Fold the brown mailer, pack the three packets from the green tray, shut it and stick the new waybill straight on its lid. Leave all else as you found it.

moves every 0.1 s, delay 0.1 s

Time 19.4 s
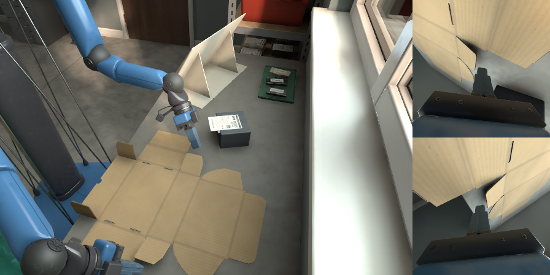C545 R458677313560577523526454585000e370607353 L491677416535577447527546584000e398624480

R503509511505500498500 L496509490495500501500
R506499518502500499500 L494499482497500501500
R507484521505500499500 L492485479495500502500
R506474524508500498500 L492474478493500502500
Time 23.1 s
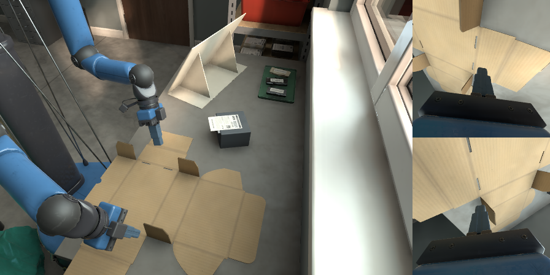C545 R453669333540588526529461587000e365615366 L456669413517591461529533590000e385626484

R487502504494497509509 L453504515505501501500
R488502505495497509500 L453504515505501502500
R489504506494497509536 L454504514505501502500
R489507508493498508500 L453504512507501501500
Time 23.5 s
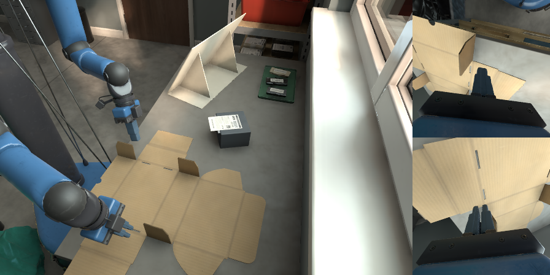C545 R447670335526595519530473592015e365615368 L435670420515594468529526592000e373625496

R490510511492499508540 L454505510508501501500
R491512513492499507528 L463507502511501501500
R491512513492499507540 L474510493515501501500
R491513513491500507528 L485512483514500501500
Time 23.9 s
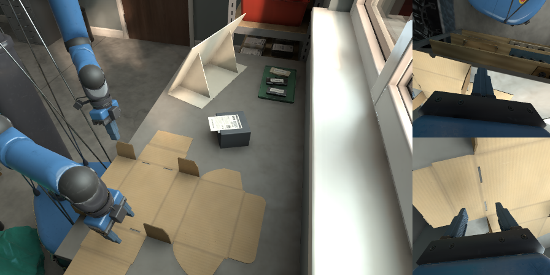C545 R442674340515599508530488595071e364617373 L417673423514597483530512595000e372624505

R493512512492500506500 L493513477510500501500
R496507507495500504500 L498508484505500501500
R499502502 L500502495
L499500500
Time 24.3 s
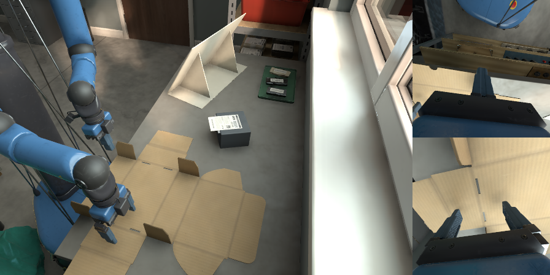C545 R440679344507600498531500595092e363619378 L414678415514599496530500595000e379625493

hold
R500499500
hold
hold
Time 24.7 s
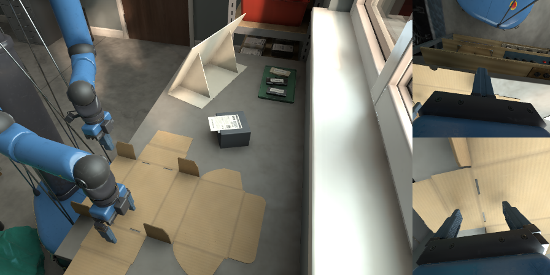C545 R440678344507600498531500595092e363619378 L414677416513599495530500595000e379625493

R499499500 L500499500
hold
hold
hold
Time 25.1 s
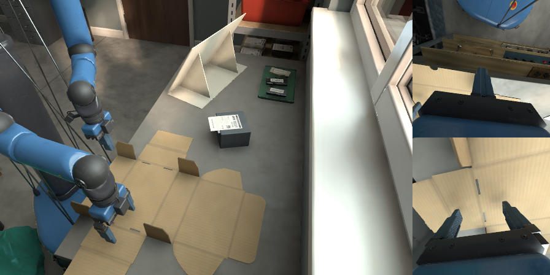C545 R440678344507600498531500595092e362619378 L414677415513599495530500595000e379625493

R500507499 L502500498
R500515498 L504500497
R499517498 L504500496
R499515499 L504500496
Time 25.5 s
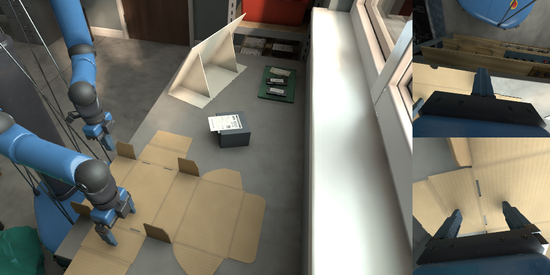C545 R440683343507600498531500595092e363619378 L415677415513599495530500595000e380626493

R499511499 L507500497
L511500496
L511497495
L508493496
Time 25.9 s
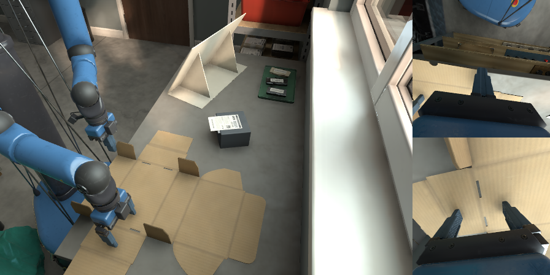C545 R440683343508600498531500595092e363618377 L417677414513599495530501595000e380626490

R499511500 L507492497
L508491497
L510485496
L512480495
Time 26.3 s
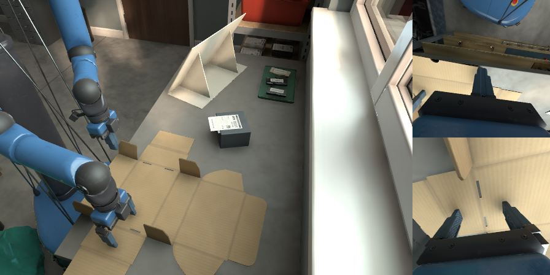C545 R440683343508600498532500595092e363618377 L420673413513599495530500595000e381626488

L516479493
L520482492
L523485491
L525490491
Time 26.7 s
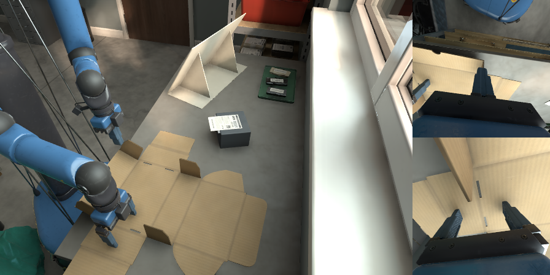C545 R440683343508600498532500595092e364618377 L428664410513599495530501595000e385625481

L528495489
L530499487
L530503486
L530507486
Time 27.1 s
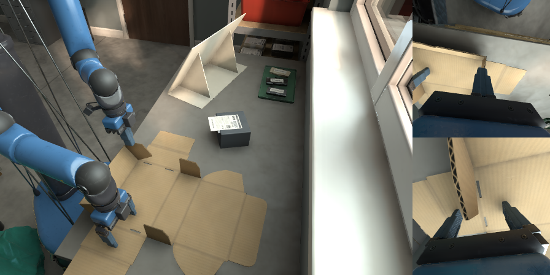C545 R440683343508600497532500595092e364618377 L438662406513599495530500595000e389625475

L530508486
R498511501500498500500 L527507488
R498511501498498494500 L517505492
R498510501496498487500 L507502496
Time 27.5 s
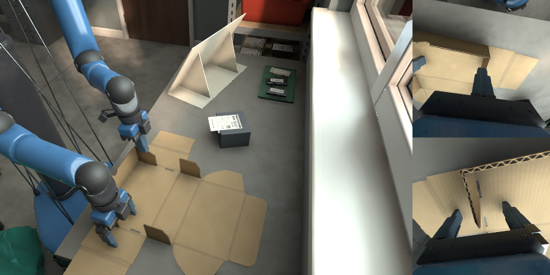C545 R440683343511599496532500595092e361619378 L449665401513599496530500595000e396622467

R498510501495498485500
R498510501495498485500
R498510501495498485500
R498510501496498486500 L502501499
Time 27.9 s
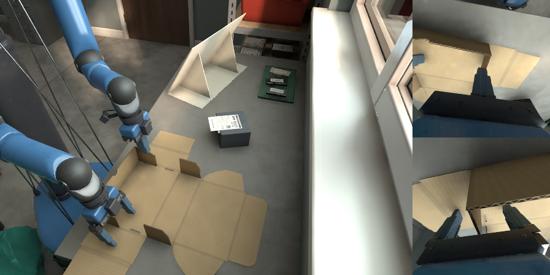C545 R440682343536593488532500595092e347624384 L450665401513599495530500595000e396622467

R498510501498498492500 L501494499
L505488498
L523490499500500499500
L543495500500500498500
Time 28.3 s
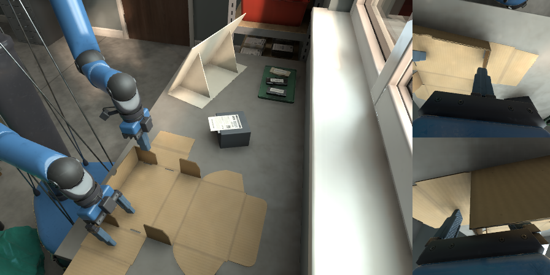C545 R440682343542590486531500595092e344625386 L452661401514599495530501595000e397622467

L551501499500500498500
L551505497500500498500
L549511494
L547516492
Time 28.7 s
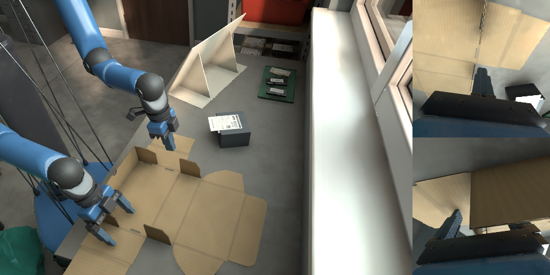C545 R440682343541590486531500595092e344625386 L473662401516599495530500595000e407618461

L547519490
L545518489
L536515490
L526513490
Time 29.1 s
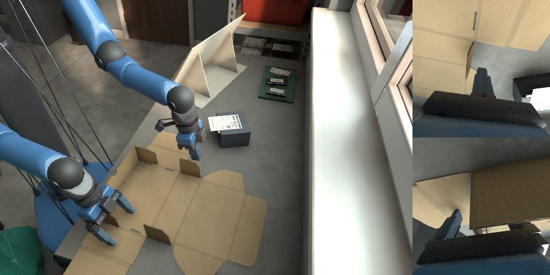C545 R440682343541590486531500595092e344625386 L493670397516599495530500595000e422609453

L521512490
L519510490
L512506494
hold
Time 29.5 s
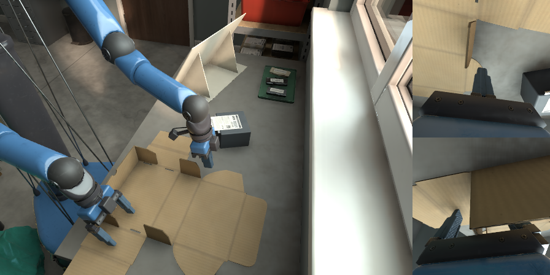C545 R440682343541590486531500595092e344624386 L502674394517598495530500595000e432598446

L501501499
hold
hold
hold
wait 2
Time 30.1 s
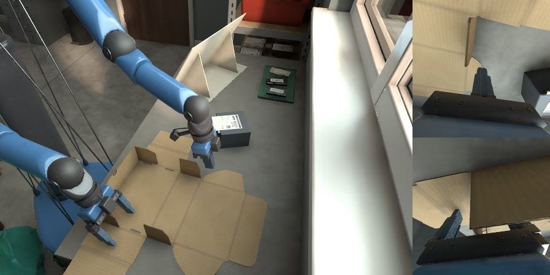C545 R440682343541590487531500595092e344624386 L502674394517598495530500595000e433597445

L501501498
hold
hold
hold
L498503492499501498500
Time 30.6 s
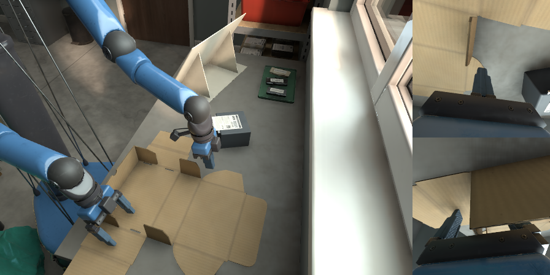C545 R440682343541590487531500595092e344624386 L503674393517598495530500595000e433597445

R498512501 L496505484498501497500
L495505481499501496500
L495503482499501496500
L491503490
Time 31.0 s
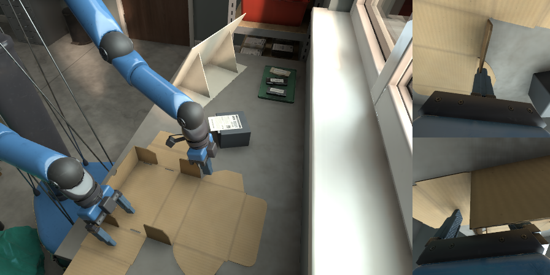C545 R440682343541590487531500595092e344624386 L500676386522597492532500595000e431597442

L488501499
L490498503
L491496503500500500500
L491495502
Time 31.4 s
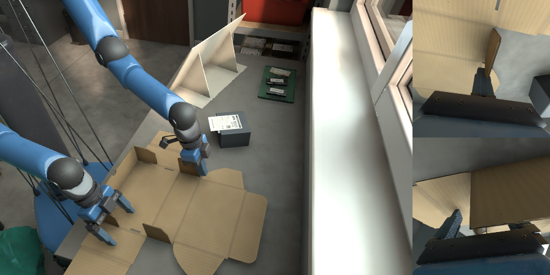C545 R440682343541590487530500595092e344624386 L496674387523597491532501595000e425603446

L491493502
L491487502
L490480502500500499500
R497512499 L487480503500500498500
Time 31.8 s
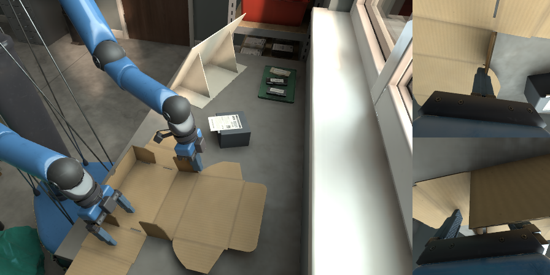C545 R440682344542590488529500596092e344624386 L492668388524597491532501595000e421607449

L483483504500500498500
L479487506499500498500
L477491506499500497500
L473496507500500497500
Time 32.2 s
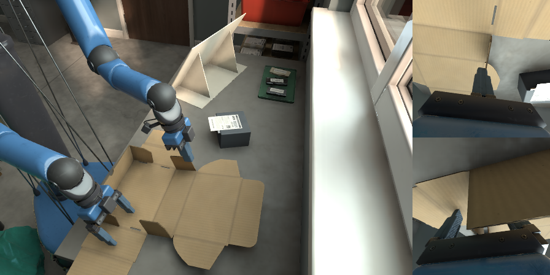C545 R440682343542590487529500596091e344624386 L485662391529595490532501595000e415612453

L470501508500500497500
L468508508499500498500
L469515507500500499500
L471523506500500500500
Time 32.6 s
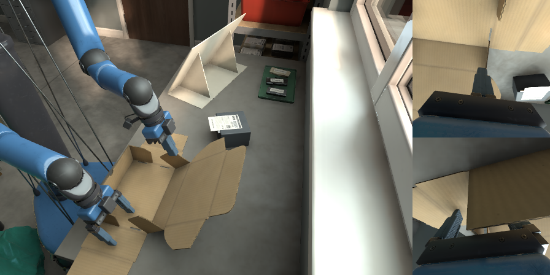C545 R440682343542590487529500596091e344624386 L472660394535593488532501595000e404619461

R498512500500501499467 L475529505500500500500
R501510499499501497500 L487526503
R504507497498501493460
R507505496497501491460
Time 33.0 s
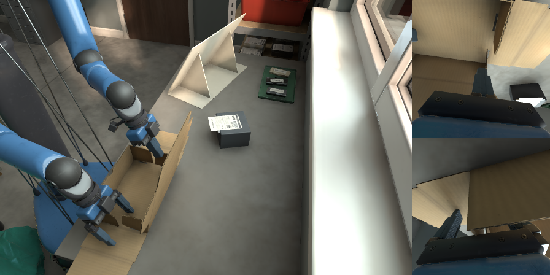C545 R440681343546588485531500595087e343625386 L462666396536593488532500595000e396622467

R507504496498501491460
R503504498499500493460
R501506499499499496460
R500507499499499498460
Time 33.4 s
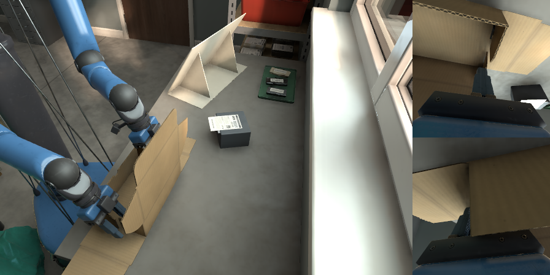C545 R442680342551584483532500595036e341625387 L463666396536592487532501595000e396622467

R500507500500499498471
hold
hold
hold
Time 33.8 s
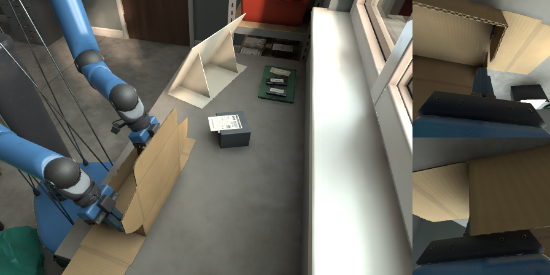C545 R442680342551584481532501595007e341625387 L463666396536592487532501595000e396622467

R500506500501499498500
R500504500
R500503500
hold
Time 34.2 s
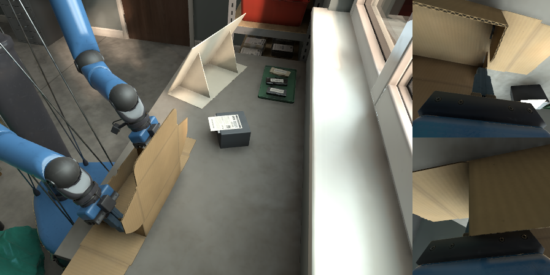C545 R442680342551584481532501595006e341625387 L463666396536593487532500595000e396622467

hold
L502497499
L502489501499500501500
L505483509494500501500
L508482520488500503500
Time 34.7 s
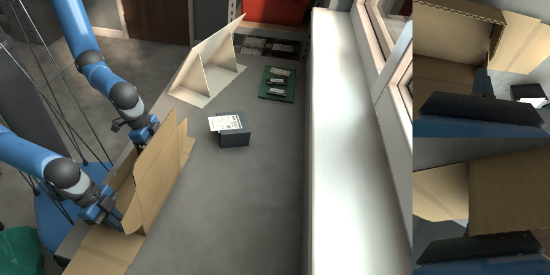C545 R442680342552584482532500595006e340625387 L463664396535593487532501595000e396622467

L510484526485500504500
R500503500500500499500 L511487528484500504500
R500503500503500498500 L511489529483500504500
R499503499507500496500 L511489530483500504500
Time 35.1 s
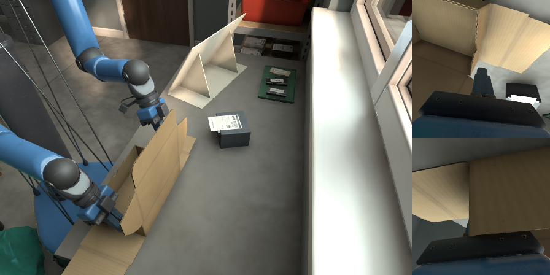C545 R442680342552584483532500595006e341625387 L468656409530589464531526591000e391625480

R499503499508500496500 L511489530484500504500
R499503499508500496500 L511490531485500504500
R499503499508500496500 L513493536489500502500
R499503499508500496500 L515499541495500501500
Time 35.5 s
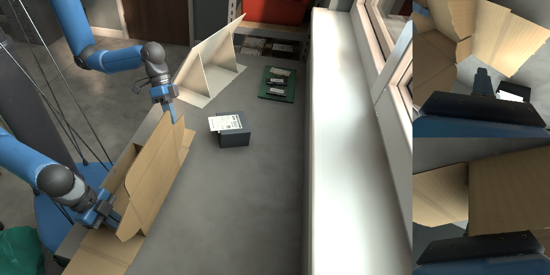C545 R442680341555583492532488594006e341625386 L472651421525580445529547583000e387625485

R499503500508499496500 L516506543
R500502500508499496500 L515514540500500500500
R500502500505500497500 L510529527
L505540512
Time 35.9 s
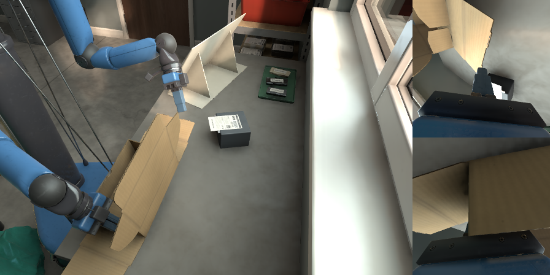C545 R442680341559581502531476592006e342625385 L479654440524577441529552580000e387626486

L497532493
L492517479
L490510473
R500502500500500499500 L490507473500500500500
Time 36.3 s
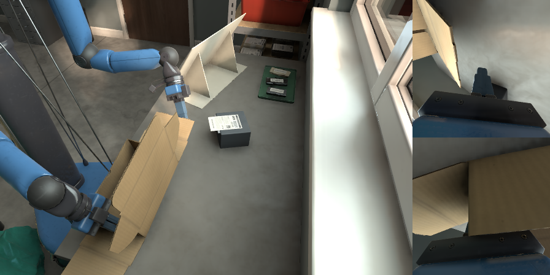C545 R442680341559581502531475592006e342625385 L478666438524577441529552580000e385626487

R500502501496500500500 L493496481496500502500
R501502502492500502500 L497484490492500503500
R501503502490499503500 L497480491490500503500
R501503502489500503500 L496482488490500504500
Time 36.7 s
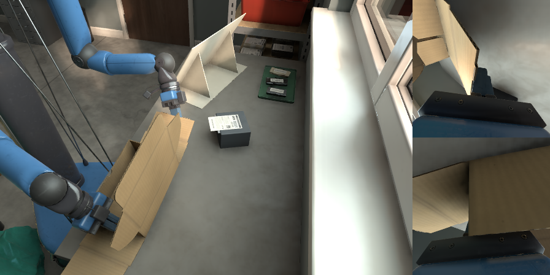C545 R442680341557582496531483593006e341625386 L475664429522573436527559576000e384626487

R500503502489500503500 L495486484490500504500
R500504502490500503500 L494488481490500503500
R500505502493500502500 L492486478494500502500
R500507501 L491482474
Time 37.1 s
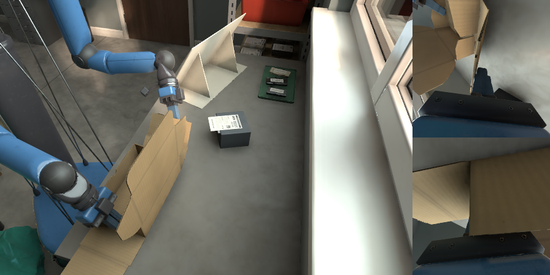C545 R442680342553584485531497595006e340625387 L473658423519565426524570568000e384626487

R500508501 L491483471
L490487470
L490491469
L490494469500500500540
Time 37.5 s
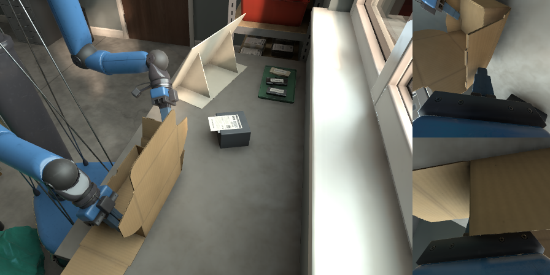C545 R442680342552584483531500595006e341625387 L468651409519564426524571567000e385626486

L492497475499500500540
L495500483499501501540
L497506488500501501540
L498512491500500500540
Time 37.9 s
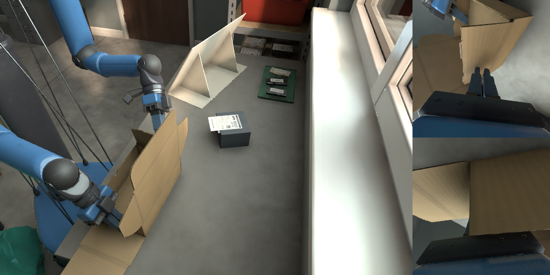C545 R442680342552584483531500595006e341625387 L464650400518564425524571566023e386626484

L498516492500500500540
L498517492500500500539
L498516493
L498517493
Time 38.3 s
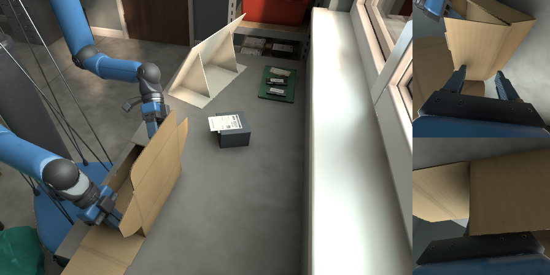C545 R442680342552584483531499595006e341625387 L463656397519564425524571566081e386626484

L499518494501500500491
L499518494502500500484
L499515493508500498500
L499512494514500495475
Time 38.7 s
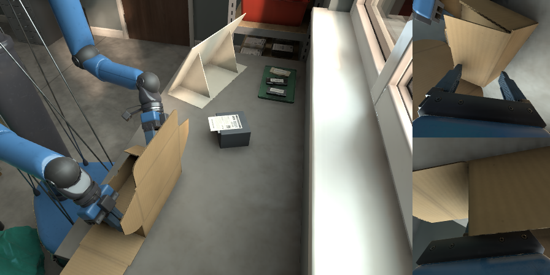C545 R442680342552584481532502595006e341625387 L462664394519565427524569568084e387625483

L499510496517500494500
L500511497518500494476
L500510496517501494500
R500508500 L499512497517501495490
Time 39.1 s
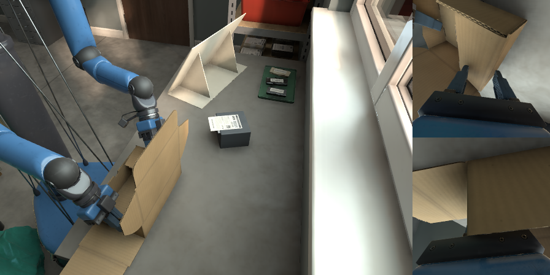C545 R442680342552584483531501595007e341625387 L463667394526578443529550582050e389625481

L500514499517500495490
L500515499517500495490
L500515500517500495490
L500514501517500496492
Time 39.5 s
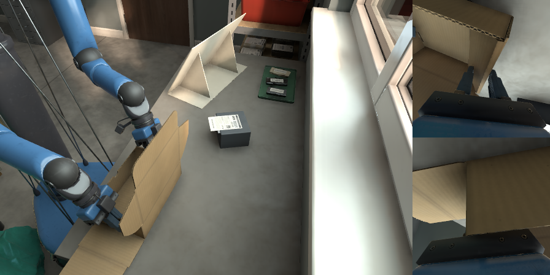C545 R442680342552584482532500595006e341625387 L463670395534587466533523592033e392624475

L502513503517500496500
L503512505515500496505
L503514505509500497500
L502516504504500499511
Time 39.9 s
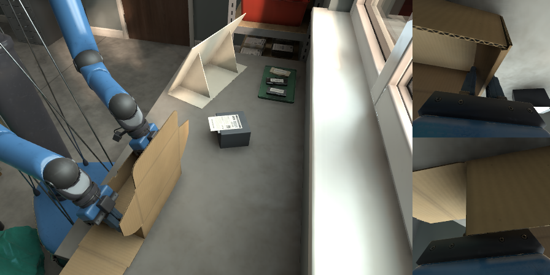C545 R442680342552584482532501595006e341625387 L463674396541590488533497594025e394623469

L502517503
L502515502
L502510501
L501506501
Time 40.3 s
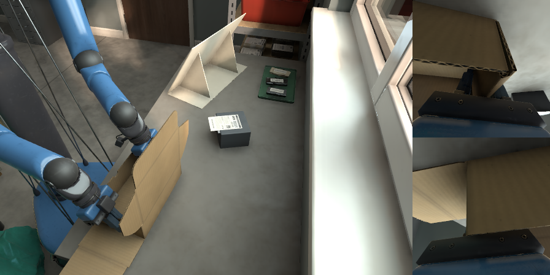C545 R442680342552584482532501595006e341625387 L464680398542590491533494594036e394623468

L502501501
L502496501500500500464
L502496501
L501498500
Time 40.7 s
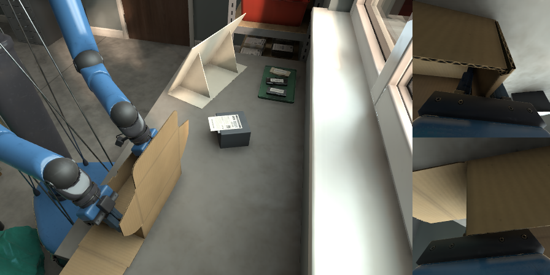C545 R442680342552584482532500595006e341625387 L464679398542591492533493594036e394623469

hold
hold
hold
hold
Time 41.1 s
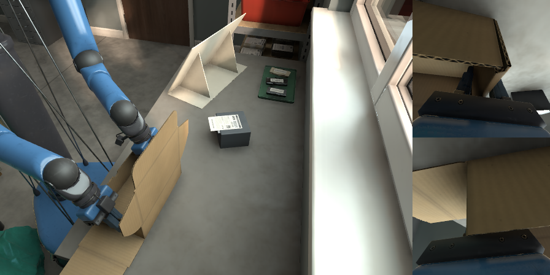C545 R442680342552584482532500595006e341625387 L464679398542590491533494594036e394623469

hold
hold
hold
hold
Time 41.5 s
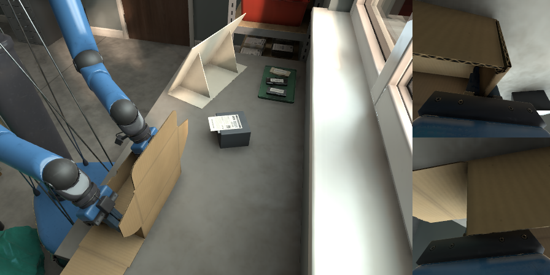C545 R442680342552584483531500595006e341625387 L464678398541590489534496594013e394623469

hold
L502510502
L502517502
L502515502
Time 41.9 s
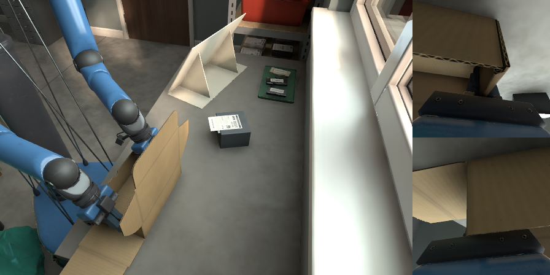C545 R442680342552584482532501595006e341625387 L464679398541590487535498594013e394623470

L502515503505498499510
hold
hold
L502517503
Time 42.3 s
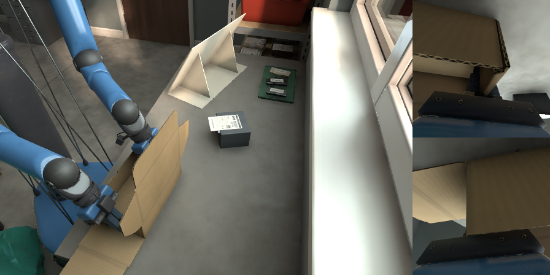C545 R442680342552584482532501595006e341625387 L464679398541590487535498594013e394623470

L503516501505498498503
L503515500
L503516500
hold
